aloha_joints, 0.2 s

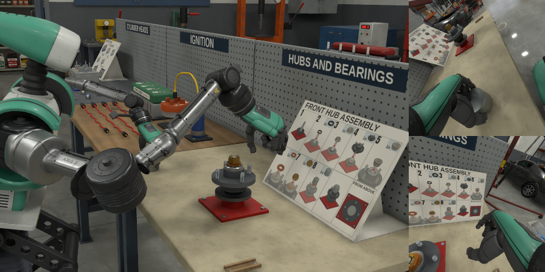R joints 94 51 -55 94 63 -84 63, 641 -234 222, 12 32 -94, 93 -36 -1, 32, tips 15 14 124, 15 79 126, 7 43 74, -10 41 66, -21 39 59. L joints 47 99 -45 128 110 -45 -34, 405 268 26, 0 0 -100, -54 84 0, 34, tips 15 -13 124, 15 -80 125, 6 -44 71, -10 -40 63, -21 -39 56. Torso joints 171. Base. Camera 259 -1251 572, 21 94 -28, 98 -21 1
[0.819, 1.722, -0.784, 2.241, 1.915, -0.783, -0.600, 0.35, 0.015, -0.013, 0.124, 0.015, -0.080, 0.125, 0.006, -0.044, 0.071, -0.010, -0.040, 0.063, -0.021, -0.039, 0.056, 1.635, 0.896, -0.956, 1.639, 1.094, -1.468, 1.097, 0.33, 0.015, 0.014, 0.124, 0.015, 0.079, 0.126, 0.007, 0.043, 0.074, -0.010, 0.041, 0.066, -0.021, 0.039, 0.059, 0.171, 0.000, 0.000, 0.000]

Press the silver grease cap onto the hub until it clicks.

[0.822, 1.721, -0.779, 2.240, 1.916, -0.791, -0.596, 0.20, 0.017, -0.044, 0.117, 0.018, -0.051, 0.118, 0.006, -0.044, 0.069, -0.010, -0.040, 0.061, -0.021, -0.040, 0.054, 1.635, 0.896, -0.956, 1.638, 1.094, -1.468, 1.097, 0.33, 0.015, 0.014, 0.124, 0.015, 0.080, 0.126, 0.007, 0.044, 0.073, -0.010, 0.041, 0.066, -0.021, 0.039, 0.059, 0.171, 0.000, 0.000, 0.000]
